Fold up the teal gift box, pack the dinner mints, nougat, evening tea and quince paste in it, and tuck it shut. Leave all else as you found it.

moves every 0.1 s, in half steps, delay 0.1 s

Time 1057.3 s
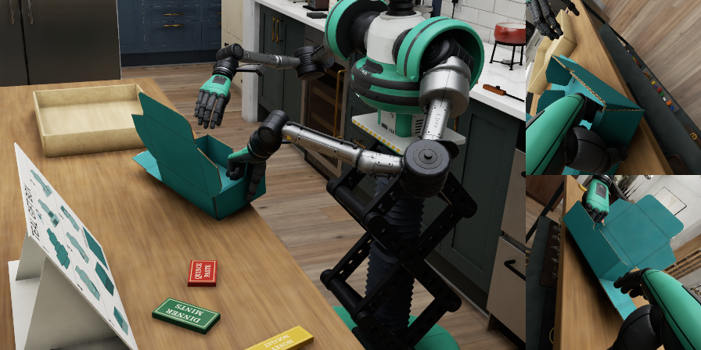C523 R471648693482596477487474404096t515488623i521605624m504606625r487606621l472604602e541625782 L494665613483598490538497408009t517466625i524441626m507443625r490459563l478460557e586628565

hold
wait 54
L501500501499500504500
L501502501497500508500t496492498i499505499m499502500l501500500
L503504500496500513500t496487496i498507498m499504499r500500498l501500498
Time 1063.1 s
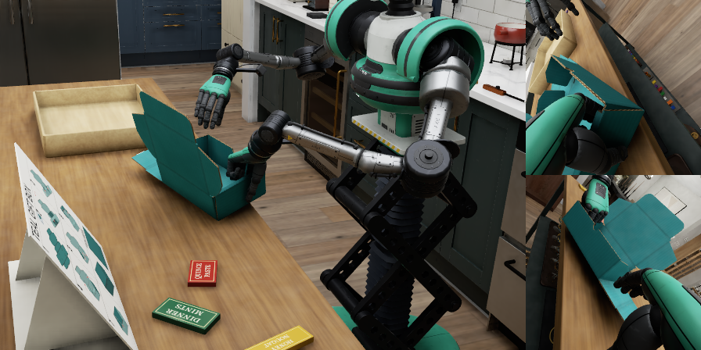C523 R471648693482596477487474404096t515488623i521605624m504606625r487606621l472604602e541625782 L494665613481597489538497408009t517466625i524441626m506444625r490459563l478460557e587628565

L503504500496500513500t497484495i498509497m499505498r500500497
L504504501496500513500t498484494m500504498l501499498
L503504503496500513500t500483494i499508497m500504498r500500497l500499498
L501508501496502510500l500500498
